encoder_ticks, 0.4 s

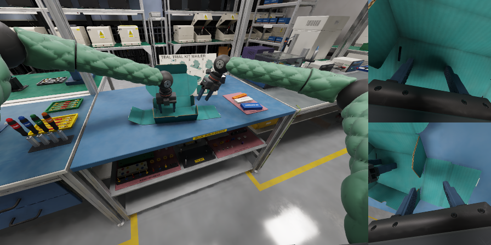R joints 95 52 -91 101 105 -73 25, 812 -222 91, 8 38 -92, 40 -86 -32, 59. L joints 113 20 -122 96 100 -62 70, 823 -5 16, 17 0 -99, 0 -100 0, 70. Torso joints 462. Base. Head -8 38. Camera 146 -16 453, 78 -11 -62, -14 -99 0
3130,2641,1018,3194,3240,1216,2328,59,3336,2281,663,3144,3190,1342,2845,70,462,0,0,2048,1957,2480

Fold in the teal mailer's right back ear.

3157,2592,1023,3165,3232,1097,2032,110,3332,2280,660,3143,3186,1346,2847,70,464,0,0,2048,1958,2480
